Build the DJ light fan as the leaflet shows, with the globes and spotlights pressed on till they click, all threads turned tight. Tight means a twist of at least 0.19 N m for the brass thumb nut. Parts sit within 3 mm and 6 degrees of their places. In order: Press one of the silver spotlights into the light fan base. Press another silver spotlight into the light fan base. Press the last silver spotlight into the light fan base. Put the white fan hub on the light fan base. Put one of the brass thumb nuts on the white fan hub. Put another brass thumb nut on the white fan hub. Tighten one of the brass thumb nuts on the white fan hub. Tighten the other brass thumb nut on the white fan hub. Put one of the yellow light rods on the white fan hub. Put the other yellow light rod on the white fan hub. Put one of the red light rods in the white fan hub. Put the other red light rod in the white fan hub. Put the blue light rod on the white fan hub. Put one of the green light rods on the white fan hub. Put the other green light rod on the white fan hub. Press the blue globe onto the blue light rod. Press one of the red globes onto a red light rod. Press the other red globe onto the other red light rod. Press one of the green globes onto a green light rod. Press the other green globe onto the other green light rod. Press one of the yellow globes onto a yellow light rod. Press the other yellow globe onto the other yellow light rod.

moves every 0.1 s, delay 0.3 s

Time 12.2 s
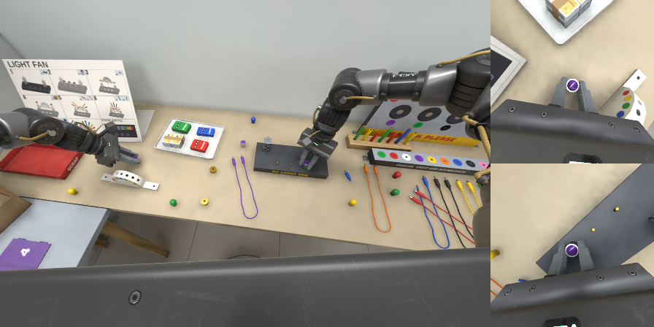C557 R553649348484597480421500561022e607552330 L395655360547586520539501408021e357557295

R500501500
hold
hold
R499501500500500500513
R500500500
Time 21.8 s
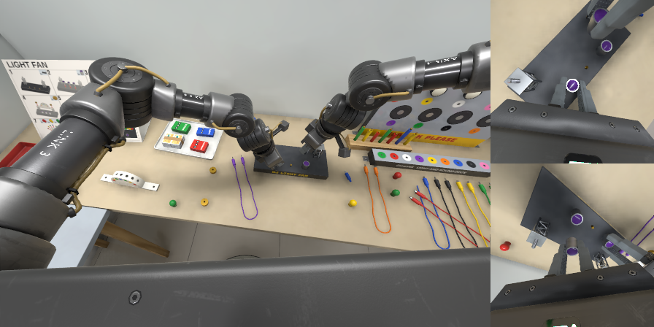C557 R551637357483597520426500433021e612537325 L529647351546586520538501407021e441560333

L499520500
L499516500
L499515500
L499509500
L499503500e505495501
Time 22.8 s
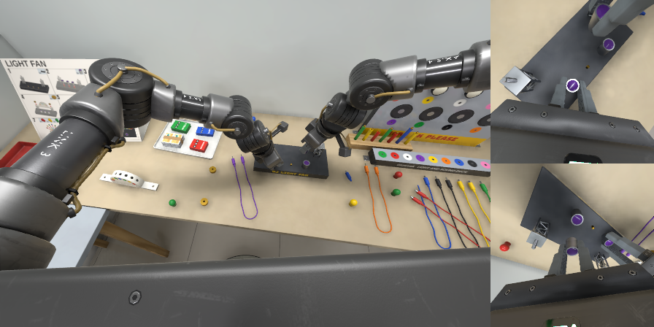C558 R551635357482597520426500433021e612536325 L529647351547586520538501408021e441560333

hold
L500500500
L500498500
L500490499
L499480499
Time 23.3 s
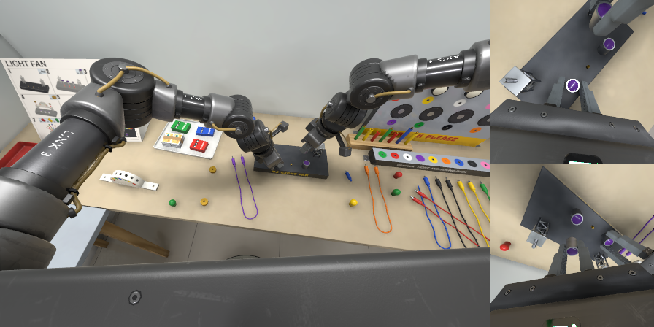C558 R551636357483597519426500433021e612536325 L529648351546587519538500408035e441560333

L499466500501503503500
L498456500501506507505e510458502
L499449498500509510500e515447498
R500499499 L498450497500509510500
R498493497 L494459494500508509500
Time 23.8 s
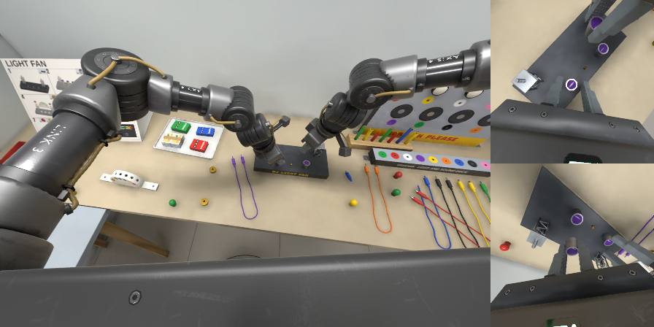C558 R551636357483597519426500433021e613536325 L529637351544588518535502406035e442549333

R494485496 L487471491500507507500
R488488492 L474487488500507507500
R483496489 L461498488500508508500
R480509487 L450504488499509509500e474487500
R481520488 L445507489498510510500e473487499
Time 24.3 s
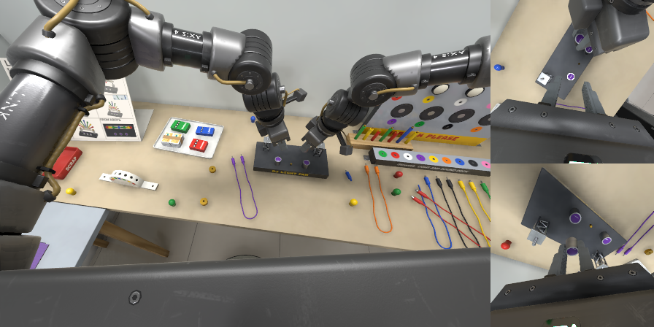C558 R549631355482596520426500433021e611533325 L524615348532594514521507402040e443529332

R488522491 L444507490498511510500
R494518495 L443508491498511510500
R497509498 L443506492498511510500
L443505493497511510500
L442505493497511510500e473491494
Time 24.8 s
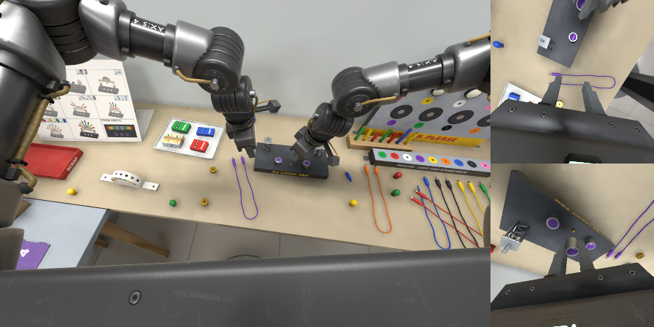C558 R541639350483597519426500433021e605540329 L498619342518598507502507400040e428525331

R500500500 L442505494497510509500e472491493
L443503495498506506500e465495491
L444503495498503504500e457497488
L445503495e455500485
L444503496e451499481
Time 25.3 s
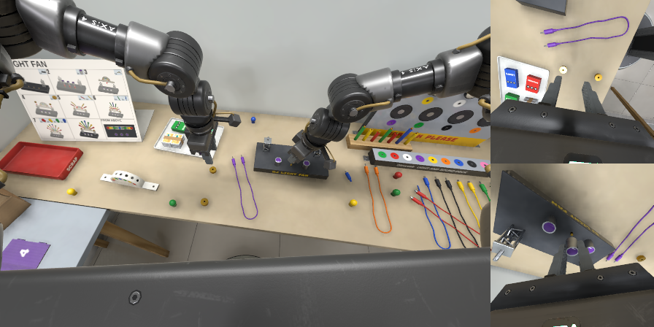C558 R541641349483597519426500433021e605541329 L467622339502600501482501402040e411521327

L444503497e451500478
L445503497e454502476
L446502497e456505474
L445502497e454513471
L444502498
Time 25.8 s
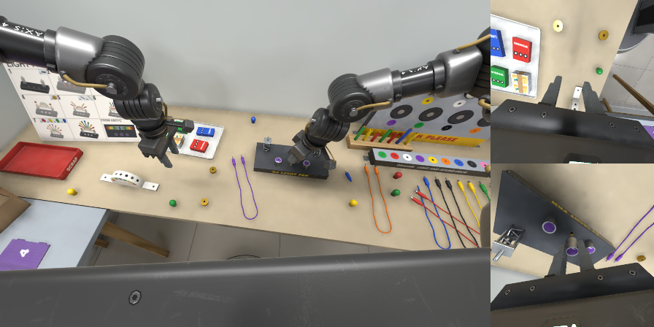C558 R541641349483597519426500433021e605541329 L437623337500600500480500402040e386522317

L445503498
L447504498
L451505498e469516470
L463507499
L477512499
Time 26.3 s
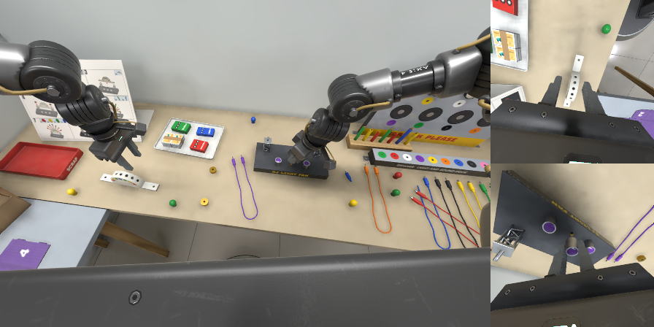C558 R541641349483597519426500433021e605541329 L408625335500600500480500402040e364527300

L490521500
L498528501
L501528501
L501522500e500519503
L500512500e497513499
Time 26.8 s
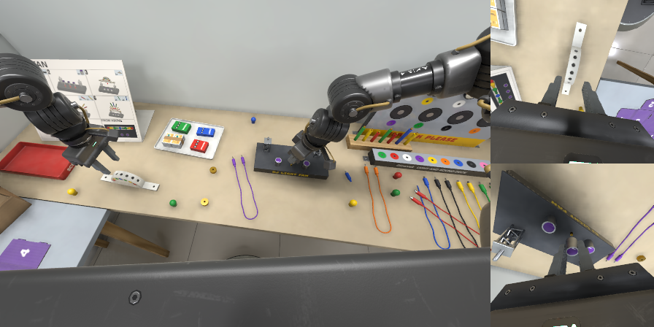C558 R541641350483597519426500433021e605541329 L393632335500600500480500402040e358536296

Le497506498
hold
hold
hold
hold
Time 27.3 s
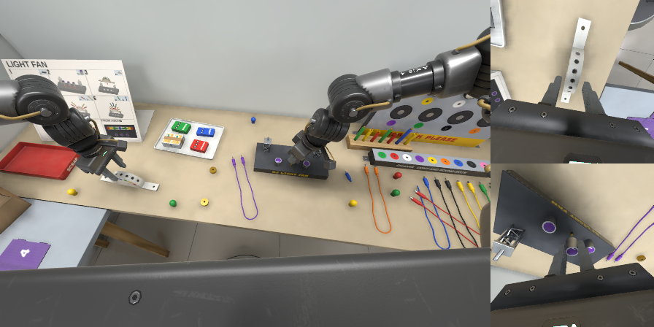C558 R541641350483597519426500433021e605541329 L394641335500600500480500402040e358542296

hold
R499504499 L500508499
R499510499 L500517499
R499512499 L500522500
R500510500 L500521501
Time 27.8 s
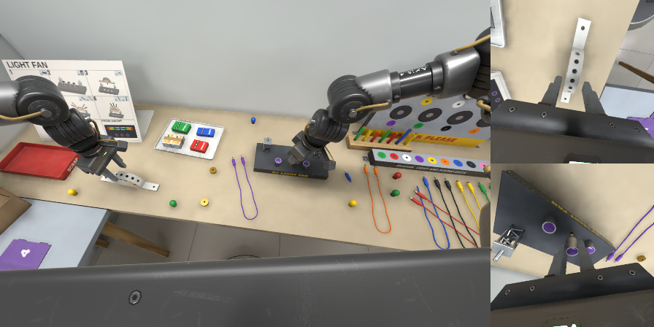C558 R541642350483597519426500433021e605542330 L394642335500600500480500402040e358542297

R500508500 L500515500
R500506500500500500500 L500508500501500500460
R500506500 L500504499
R501508500
R501511500
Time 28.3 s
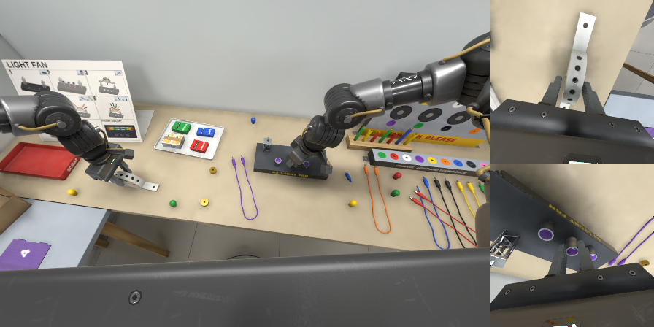C558 R540647349483597519426500433021e604546330 L394651335500600500480500402040e359548298

R501514500
R501516499
R501516499 L501501502
hold
R501515499
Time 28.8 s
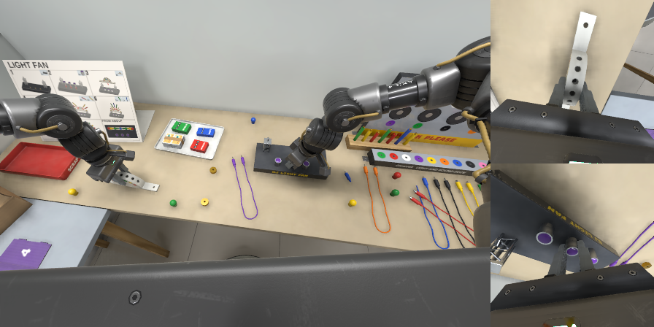C557 R540649350482596520426500433021e604548331 L394651335500600501480500402025e359548299

R501509499
R501503499
R501502499
hold
hold
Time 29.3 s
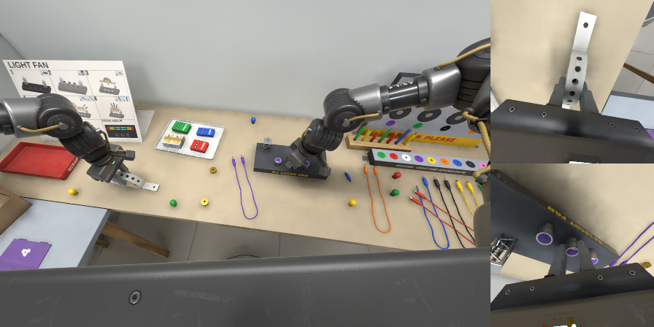C557 R540649350482596520426500433021e604548330 L394651335500600500480500402025e359548298

R501501500499500499514 L503493501
R501500500 L509484504
L521475510e510483512
R500498499 L532471515500499500500
R500490499e498489501 L541470518
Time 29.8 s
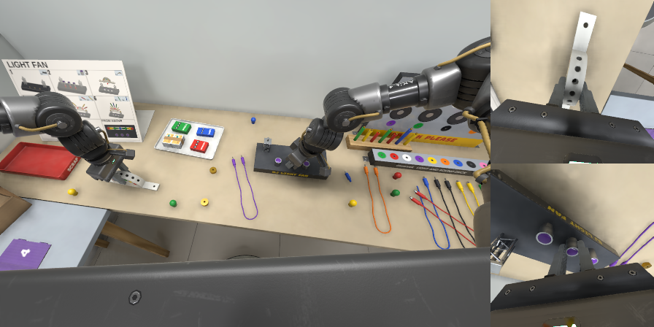C558 R541649349483597520426500433035e604548330 L395648336500600500480500402025e360546298

R501479500499498500500e498478500 L545471520
R502466503498488496500e497468499 L545473521500499500500
R503457506498479491500e492460499 L545474520
R504458514498476490500 L546473521500499500500
R506467520497477491500 L546475520
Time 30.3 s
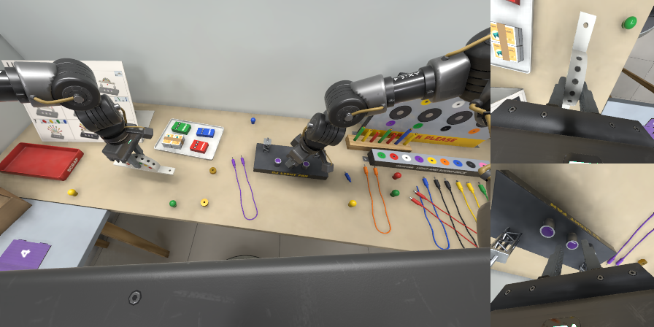C558 R541640350484597517431501428035e603539330 L416633345500600500482500402025e373537311

R505474517497482494500 L546475521500499500500e541482521
R503479508497487496500 L547476521e545475518
R501488502498493497500 L545476520500499499500e546476515
R501496500500497499500 L542477518
L532483515500499500500
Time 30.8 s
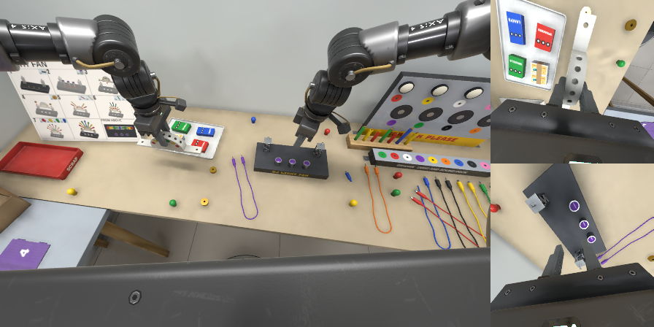C558 R543623356492599508461504408035e598524329 L440619356500600500483500401025e395527323

L522489511
L511494505
hold
hold
hold
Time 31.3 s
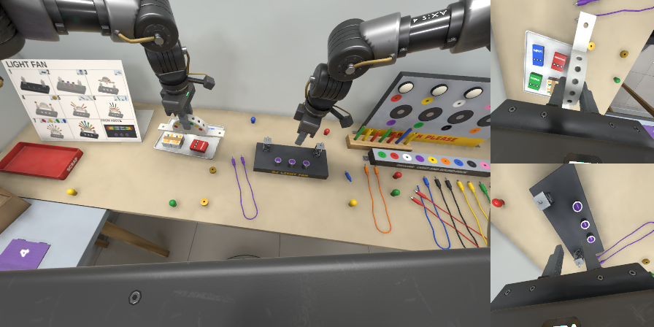C558 R543622357493599508464505407035e597523329 L455611363500600500485500401025e410522327

L501500500
R500500500 L501500500
L501500500
hold
hold
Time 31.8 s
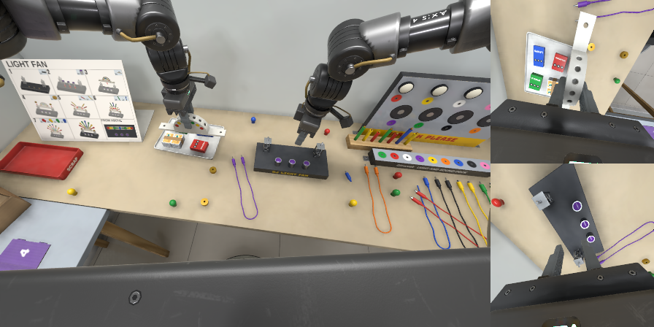C558 R543622357493599508464505407035e597523329 L456611363500600500485500401025e410522327

hold
B500500504
B500500510
B500500518
B500500526
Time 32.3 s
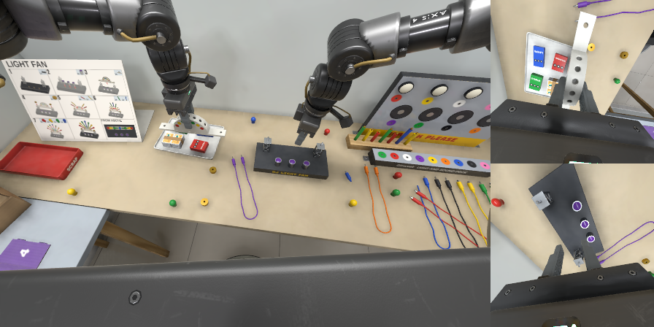C558 R543622357493599508464505407035e597523329 L456611363500600500485500401025e410522327

R498500500 B500500534
L498500500 B500500540
B500500546
B500500552
B500500558
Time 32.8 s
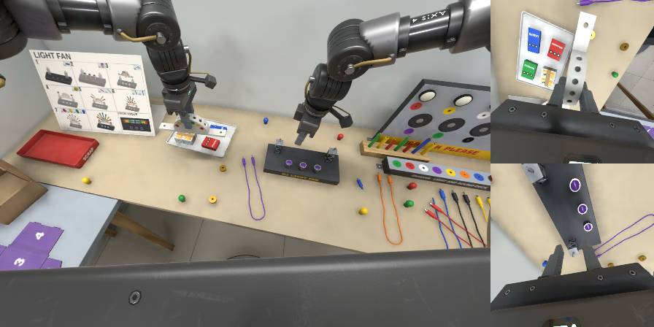C558 R543622357493599508464505407035e597523329 L456611363500600500485500401025e410522327

R499499500 L499499499 B500500564
B500500568
B500500572
R499500499 B500500576
B500500580
